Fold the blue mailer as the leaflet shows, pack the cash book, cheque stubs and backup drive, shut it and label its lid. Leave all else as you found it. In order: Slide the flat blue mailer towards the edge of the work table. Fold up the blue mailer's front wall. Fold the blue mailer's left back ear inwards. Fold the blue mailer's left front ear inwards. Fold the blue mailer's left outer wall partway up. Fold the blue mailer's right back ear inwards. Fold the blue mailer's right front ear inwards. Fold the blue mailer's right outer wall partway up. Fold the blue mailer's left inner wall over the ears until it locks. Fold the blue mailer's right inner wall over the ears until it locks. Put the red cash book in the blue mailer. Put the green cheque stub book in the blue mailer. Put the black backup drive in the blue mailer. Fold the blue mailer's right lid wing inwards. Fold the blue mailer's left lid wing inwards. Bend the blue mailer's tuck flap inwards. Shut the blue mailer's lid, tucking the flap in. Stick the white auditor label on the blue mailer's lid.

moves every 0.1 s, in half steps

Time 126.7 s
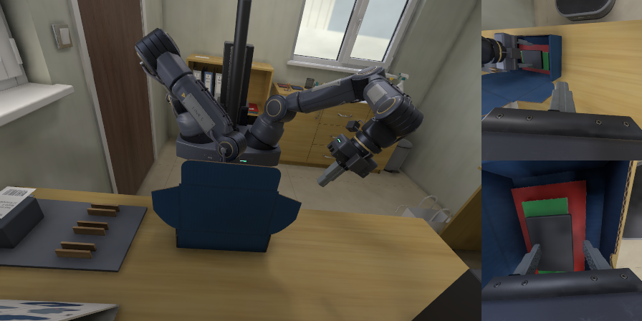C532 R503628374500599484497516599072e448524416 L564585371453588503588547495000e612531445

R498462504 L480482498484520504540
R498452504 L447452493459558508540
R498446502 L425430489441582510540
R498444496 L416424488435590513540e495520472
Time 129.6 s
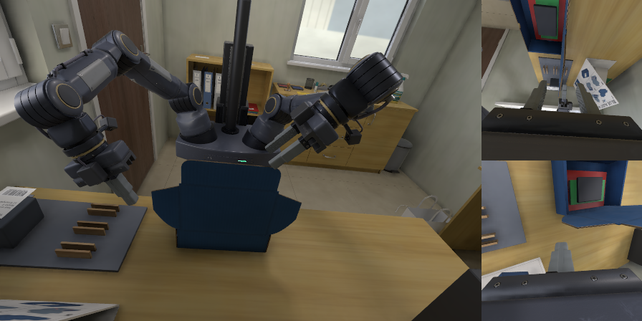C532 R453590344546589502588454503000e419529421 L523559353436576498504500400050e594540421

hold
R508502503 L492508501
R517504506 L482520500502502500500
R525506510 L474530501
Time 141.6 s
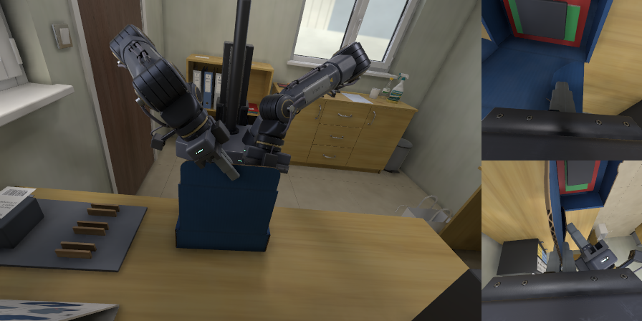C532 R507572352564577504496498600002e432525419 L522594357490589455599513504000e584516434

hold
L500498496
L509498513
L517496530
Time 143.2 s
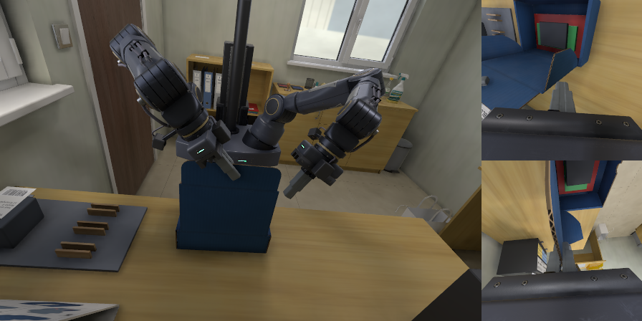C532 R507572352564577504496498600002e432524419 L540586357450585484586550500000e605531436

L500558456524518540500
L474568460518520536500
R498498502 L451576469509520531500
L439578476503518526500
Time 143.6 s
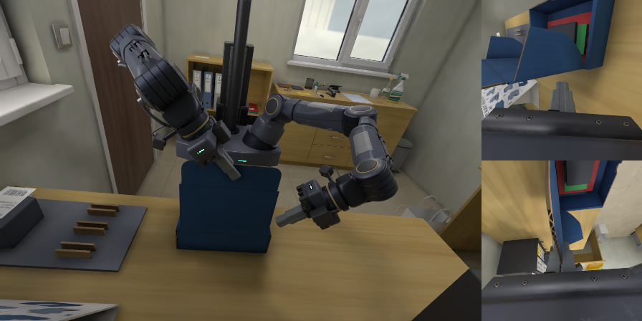C532 R507572352564577504496498600002e432524419 L534603347426567506567574496000e602556420

L434576480500518522500
L436574480500516520500
L435574488502514518500
L433574497502512516500e439582472
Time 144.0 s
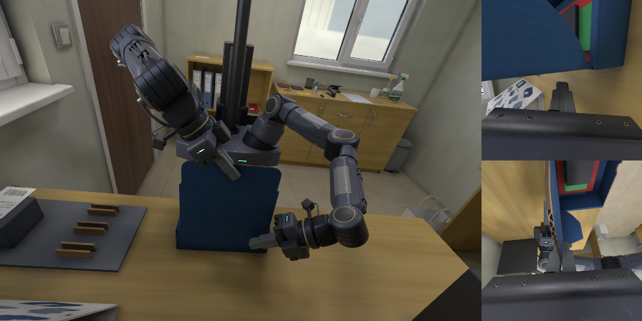C532 R507572352564577504496498600002e432524419 L520620344418555516554583490000e590574410

L442560508e462556484
L455546516500502502500
L475520513498500500500
hold
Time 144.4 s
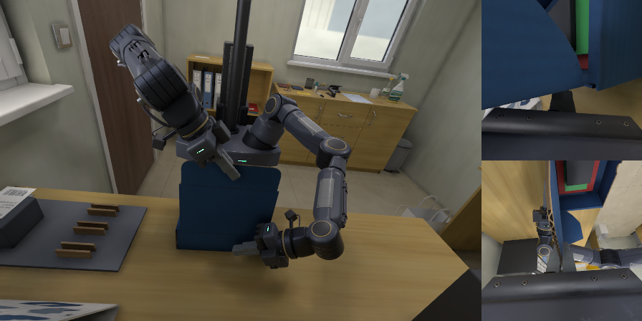C532 R507572352564577504496498600002e432524419 L512628346417553518552585489000e585582408

L500500502
hold
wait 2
R499500508482500500500 L499498510
R498500516462498498500 L498498516
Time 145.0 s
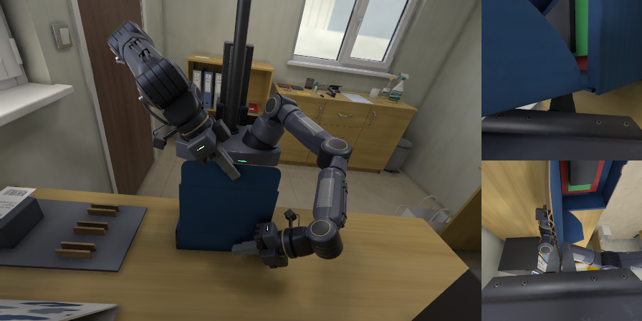C532 R507572353564576497496507600002e430523421 L512628347417553518552585489000e586582409

R496502522445498497500 L500496518
R496506522434500499500 L499498514
R496510520429500497500 L499498508
R498512520425500497500
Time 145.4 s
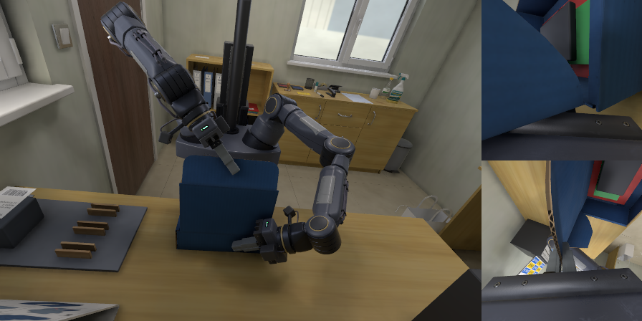C532 R507573357566568467497547588002e420513435 L512628349417553518552585489000e589581410

R498516516425500497500
R497518514427500497500
R497520514430498499500
R497520512432498499500
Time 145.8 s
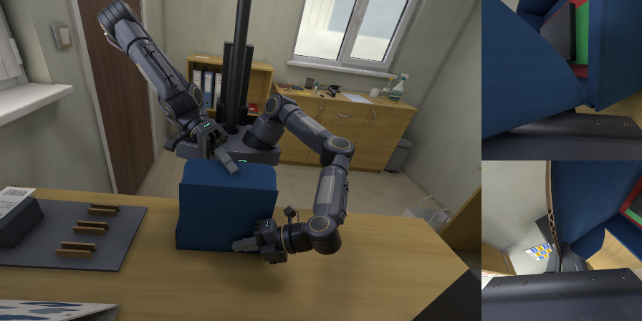C532 R507577361567534434498589545002e416512440 L512628349417553518552585489000e589581410

R499522508429498497500
R501522506429498497500 L500498502500498500500
R500522504429500497500
R500522502432500499500
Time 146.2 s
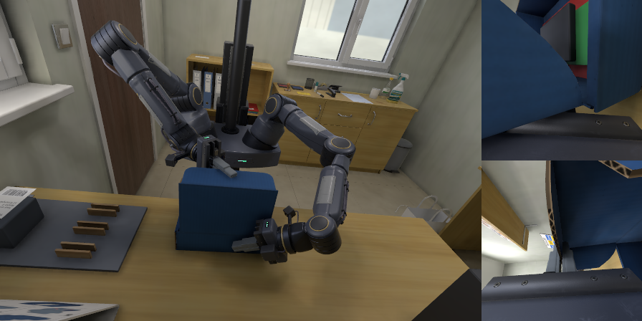C532 R507582363567495426500600494002e417524426 L512628349417553517552585490000e589581410

R500518500441500498500
R500512500460500498533
R500502500492500501500
R500492502522500502500
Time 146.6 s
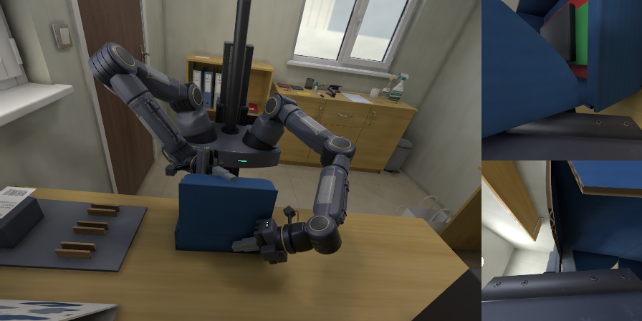C532 R507584362567479429501596473002e417536417 L512628349417553517552585490000e589581410

R500486504544500502500
R500482504555500503500
R500480502559500504500e497420571
R500480500561500504500e495432571
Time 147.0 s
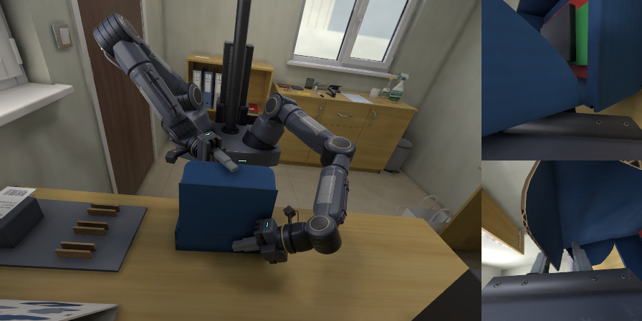C532 R507580362568513427499599516035e417520429 L512628349417553517552585490000e589581410

R500484498557500502500e496450559
R496484502549500503505e495468547
R480476518534500503500
R463468534522500502500 L498498502
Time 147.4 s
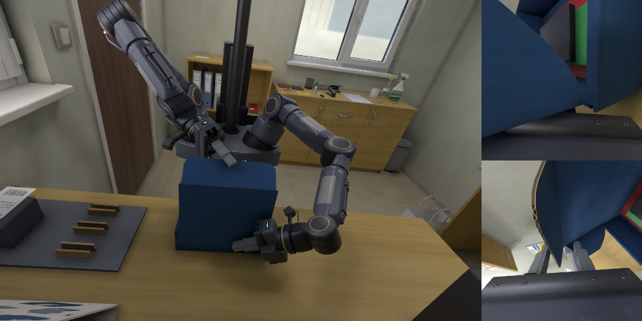C532 R504575364567535435498589546040e415511442 L512628349417553517552585490000e589581410

R454458539522500502500
R459448532531502505500
R479440508543502510500
R503436486551502511514
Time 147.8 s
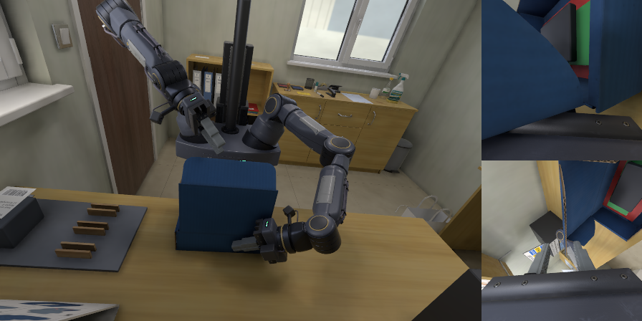C532 R497564368564555446495573568040e408509455 L512628349417553517552585490000e589581410

R517448470559504512500
R521470466564506514500
R522488462564506516500
R520500462562504516500
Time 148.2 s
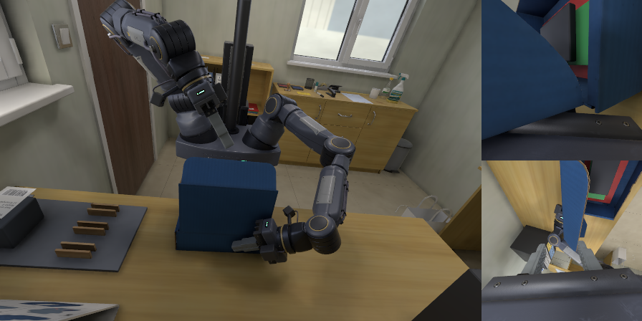C532 R502558360555580476493534594054e418511439 L512628349417553517552585490000e589581410

R519512464558504514500
R519520466556506513500
R517528468549506511500
R515532472539504510500
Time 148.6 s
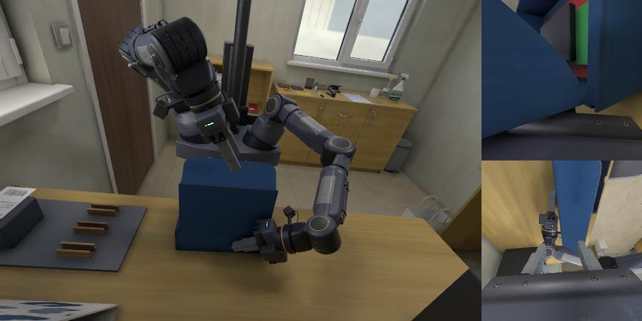C532 R506563352548588508495494600054e438524417 L512628349417553517552585490000e589581410

R508526483525502506500
hold
R496500502
hold
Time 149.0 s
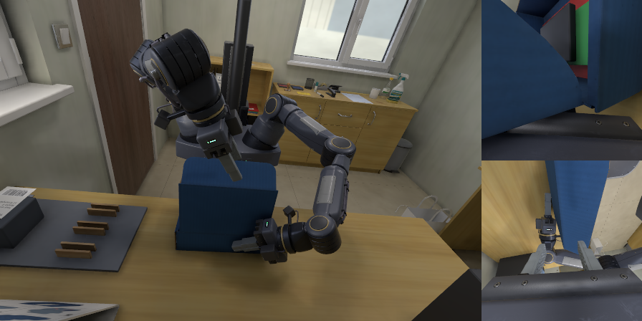C532 R507566351546588514496487599054e446531412 L512628349417553517552585490000e589581410

R498498502500500500500
R499502506498500500500
R499508514496500500500
R498520518496500500500
